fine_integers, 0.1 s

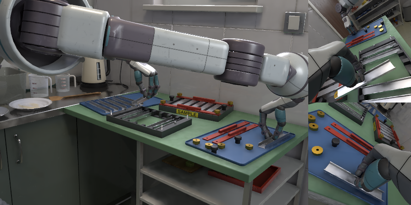R 853 -438 25, 0 -6 -100, 2 100 -6, 7, tips 21 44 153, 29 72 155, 5 71 154. L 690 86 110, 5 -11 -99, -34 93 -12, 0, tips 22 -49 153, 30 -66 154, 6 -67 155. Base. Camera -315 -945 477, 69 67 -27, 71 -71 2
85339,-43797,2535,-261,-31376,985,724,2126,4386,15342,2931,7167,15472,535,7133,15448,69029,8570,11014,-5349,30593,-1803,0,2171,-4925,15292,3040,-6597,15430,635,-6687,15457,0,0,0

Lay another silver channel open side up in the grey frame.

85348,-43796,2547,-262,-31378,984,701,2132,4419,15352,2929,7172,15471,538,7114,15447,65289,4956,10420,-2777,30838,-2171,0,2358,-6606,14704,2910,-5593,15068,659,-6113,15200,-5,3,3
